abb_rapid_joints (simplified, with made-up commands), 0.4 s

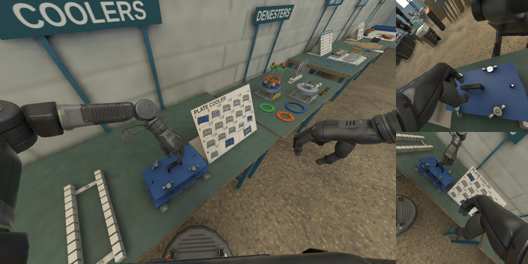R joints 93 105 -71 133 115 -71 -16, 266 -330 312, 0 0 -100, 69 72 0, 36, tips 15 21 124, 23 72 125, 6 72 125, -10 40 66, -21 39 60. L joints 96 37 -109 98 130 -60 -76, 377 81 156, -1 1 -100, 52 86 0, 18, tips 14 -24 124, 15 -70 125, 6 -43 74, -10 -40 66, -21 -40 59. Torso joints 383. Base. Head -3 46. Camera 71 -6 626, 69 -3 -72, -5 -100 0
T_ROB_R: MoveAbsJ [93.0,104.5,-71.0,133.2,114.6,-70.6,-15.7], v10, fine, tool0;
T_ROB_R: g_MoveTo 35.8;
T_ROB_R: Set_thumb [15.1,21.3,124.1];
T_ROB_R: Set_index [23.3,72.4,124.8];
T_ROB_R: Set_middle [6.3,71.9,125.1];
T_ROB_R: Set_ring [-9.6,40.1,66.0];
T_ROB_R: Set_little [-21.4,39.0,59.8];
T_ROB_L: MoveAbsJ [95.9,36.9,-109.4,98.2,130.1,-60.1,-76.3], v10, fine, tool0;
T_ROB_L: g_MoveTo 17.8;
T_ROB_L: Set_thumb [14.5,-23.8,124.2];
T_ROB_L: Set_index [15.0,-69.8,125.2];
T_ROB_L: Set_middle [5.8,-43.4,74.0];
T_ROB_L: Set_ring [-10.0,-39.9,66.1];
T_ROB_L: Set_little [-21.3,-39.5,59.2];
Set_torso [383.2];
Set_base [0.0,0.0,0.0];
Set_head [-2.7,46.1];

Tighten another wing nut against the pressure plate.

T_ROB_R: MoveAbsJ [93.1,104.5,-70.9,133.2,114.7,-70.7,-15.7], v10, fine, tool0;
T_ROB_R: g_MoveTo 36.1;
T_ROB_R: Set_thumb [15.0,20.7,124.1];
T_ROB_R: Set_index [23.3,72.8,124.7];
T_ROB_R: Set_middle [6.2,72.6,125.1];
T_ROB_R: Set_ring [-9.6,40.1,65.6];
T_ROB_R: Set_little [-21.4,39.4,59.2];
T_ROB_L: MoveAbsJ [104.8,38.1,-121.8,104.6,117.9,-32.3,-34.3], v150, fine, tool0;
T_ROB_L: g_MoveTo 18.4;
T_ROB_L: Set_thumb [14.5,-23.5,123.5];
T_ROB_L: Set_index [14.8,-69.3,125.2];
T_ROB_L: Set_middle [5.7,-43.4,74.0];
T_ROB_L: Set_ring [-10.0,-40.0,66.3];
T_ROB_L: Set_little [-21.0,-39.5,59.3];
Set_base [-0.1,-0.1,0.0];
